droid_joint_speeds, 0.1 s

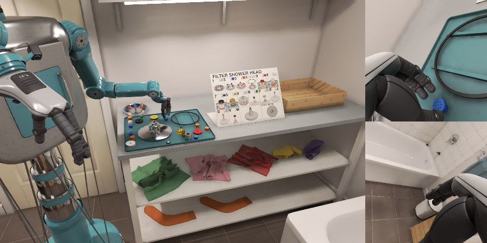R joints 66 32 -34 107 43 -109 39, 524 -216 1229, 0 0 -100, 100 0 0, 96, tips 15 -12 123, 21 106 124, 4 106 125. L joints -17 21 36 94 -7 -77 73, 197 627 844, 0 0 -100, 17 -99 0, 27, tips 15 -25 124, 24 -68 126, 6 -68 125. Torso joints 431. Base. Camera 898 -427 1465, -43 77 -47, 88 48 -3

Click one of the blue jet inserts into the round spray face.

[0.00, 0.00, 0.00, 0.01, 0.00, 0.00, 0.00, 0.00, 0.000, 0.000, 0.000, 0.000, 0.000, 0.000, 0.000, 0.000, 0.000, 0.04, -0.02, -0.03, -0.19, -0.05, 0.18, 0.05, 0.72, 0.000, 0.000, 0.000, 0.000, 0.000, 0.000, 0.000, 0.000, 0.000, 0.000, 0.000, 0.000, 0.00]
